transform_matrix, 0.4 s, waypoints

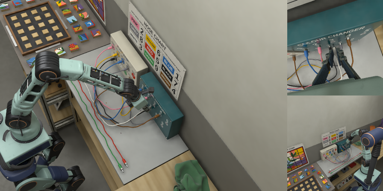R 575 -227 143, 42 -4 -91, -9 -100 0, 14. Base. Camera -12 -875 1543, 37 42 -83, 81 -58 6
matrix: 0.903 -0.090 0.421 0.575 -0.080 -0.996 -0.040 -0.227 0.423 0.002 -0.906 0.143; gripper: 0.014
base: 0.000 0.000 0.000

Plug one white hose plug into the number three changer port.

matrix: 0.903 -0.092 0.421 0.575 -0.082 -0.996 -0.041 -0.227 0.422 0.002 -0.906 0.143; gripper: 0.000
